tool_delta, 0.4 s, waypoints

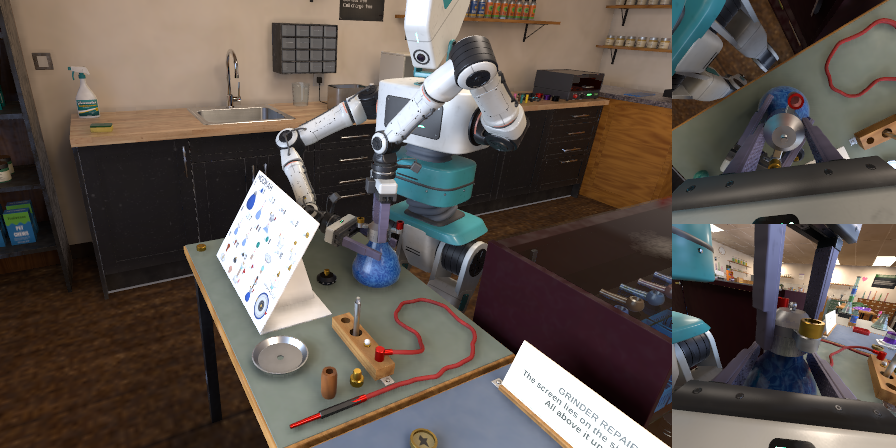R 159 587 1120, 84 14 -53, -54 0 -84, 86. L 141 540 1131, 0 100 0, 12 0 -99, 66. Base. Camera 687, 1 42 91, 100 -3 0

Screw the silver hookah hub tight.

R497500500500499500495 L500500500500500596496 B500500500
